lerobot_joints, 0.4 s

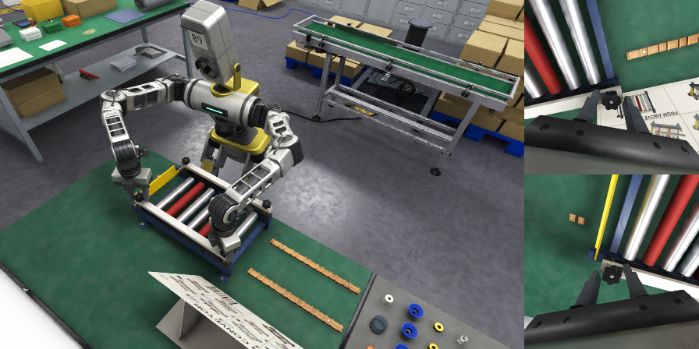R joints 103 14 -95 68 -78 93 -149, 524 -53 139, 1 0 -100, -38 92 0, 42. L joints 112 35 -118 55 -66 88 161, 573 314 138, 0 -1 -100, 57 82 -1, 42. Torso joints 292. Base. Camera 1010 601 997, -65 -27 -71, -43 90 5
{"right_j1.pos": 102.8, "right_j2.pos": 13.7, "right_j3.pos": -95.3, "right_j4.pos": 67.8, "right_j5.pos": -77.9, "right_j6.pos": 92.5, "right_j7.pos": -148.7, "right_grip.pos": 38, "left_j1.pos": 111.6, "left_j2.pos": 34.6, "left_j3.pos": -118.5, "left_j4.pos": 55.2, "left_j5.pos": -66.0, "left_j6.pos": 87.5, "left_j7.pos": 161.1, "left_grip.pos": 38, "t1.pos": 292.4, "forward.pos": 0.0, "left.pos": 0.0, "turn_left.pos": 0.0}

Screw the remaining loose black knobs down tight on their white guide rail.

{"right_j1.pos": 104.5, "right_j2.pos": 13.5, "right_j3.pos": -98.2, "right_j4.pos": 67.6, "right_j5.pos": -75.5, "right_j6.pos": 91.0, "right_j7.pos": -113.4, "right_grip.pos": 0, "left_j1.pos": 110.0, "left_j2.pos": 35.0, "left_j3.pos": -114.9, "left_j4.pos": 54.8, "left_j5.pos": -68.7, "left_j6.pos": 89.3, "left_j7.pos": 124.3, "left_grip.pos": 0, "t1.pos": 292.0, "forward.pos": -0.1, "left.pos": 0.0, "turn_left.pos": 0.0}
